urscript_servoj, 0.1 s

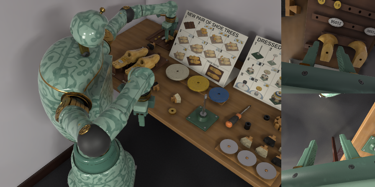R joints 143 49 -107 130 -89 104 -133, 339 -186 1119, -1 0 -100, 7 100 0, 53. L joints 68 80 -63 57 117 -104 -28, 388 696 913, -5 4 -100, 59 80 0, 41. Torso joints 301. Base. Camera 473 -904 1982, -13 70 -71, 99 13 -6
servoj([2.4976, 0.8526, -1.8713, 2.2617, -1.5588, 1.8176, -2.3270]) # right
rq_move(133) # right
servoj([1.1850, 1.4010, -1.1032, 0.9969, 2.0480, -1.8136, -0.4870]) # left
rq_move(160) # left
set_torso([0.301])
set_base([0.000, 0.000, 0.0000])

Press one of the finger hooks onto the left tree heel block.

servoj([2.4975, 0.8535, -1.8720, 2.2614, -1.5593, 1.8177, -2.3282]) # right
servoj([1.1741, 1.4013, -1.1060, 0.9986, 2.0449, -1.7945, -0.4939]) # left
